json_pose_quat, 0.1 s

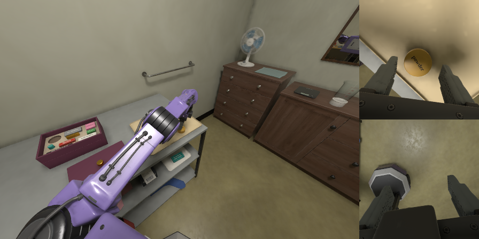R 487 -470 303, 0 0 -100, 0 -100 0, 94. L 667 257 70, -4 21 -98, 99 16 0, 71. Base. Camera 129 34 597, 70 31 -65, 40 -92 0
{"right": {"position": [0.487, -0.470, 0.303], "rotation": [0.000, 1.000, 0.000, 0.000], "gripper": 0.094}, "left": {"position": [0.667, 0.257, 0.070], "rotation": [0.081, -0.644, -0.758, -0.067], "gripper": 0.071}, "base": [0.000, 0.000, 0.000]}

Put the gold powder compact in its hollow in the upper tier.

{"left": {"position": [0.667, 0.257, 0.064], "rotation": [0.080, -0.645, -0.757, -0.068], "gripper": 0.072}}
